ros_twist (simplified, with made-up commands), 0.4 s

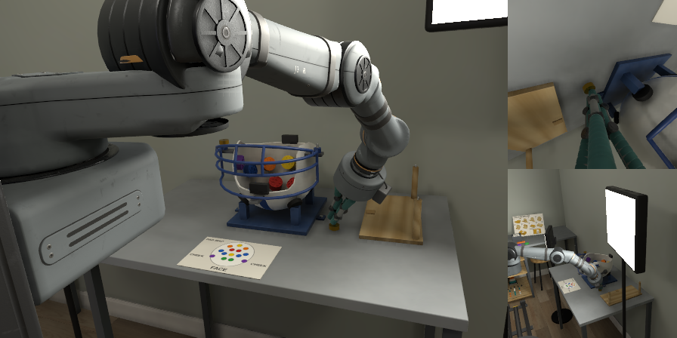R 688 -173 31, 41 41 -81, -71 71 0, 2. Base. Camera -197 -344 437, 88 38 -29, 38 -92 -7

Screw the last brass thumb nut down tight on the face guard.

twist: {linear: {x: -0.060, y: -0.058, z: 0.002}, angular: {x: 0.00, y: 0.00, z: 0.00}}
gripper: {position: 0.000}
cmd_vel: {linear: {x: 0.000, y: 0.000}, angular: {z: 0.000}}
